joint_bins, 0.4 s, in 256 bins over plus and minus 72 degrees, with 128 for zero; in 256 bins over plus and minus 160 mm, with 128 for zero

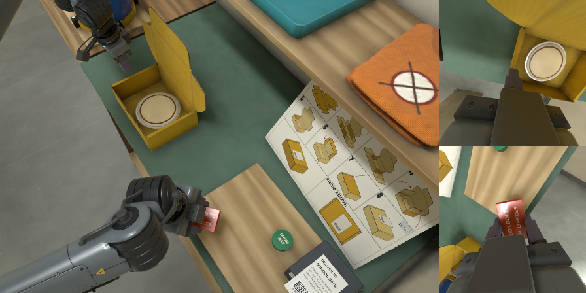R joints -5 35 -26 114 -55 -57 109, 352 -175 933, 28 17 -94, -22 -95 -24, 49. L joints -56 42 -23 132 17 -66 73, 100 270 919, 11 9 -99, 66 -75 0, 0. Torso joints 621. Base. Camera 416 -401 1638, -3 50 -87, 100 6 -1

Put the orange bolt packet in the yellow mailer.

128 128 128 128 128 128 128 123 128 128 128 128 128 128 128 0 128 95 134 147
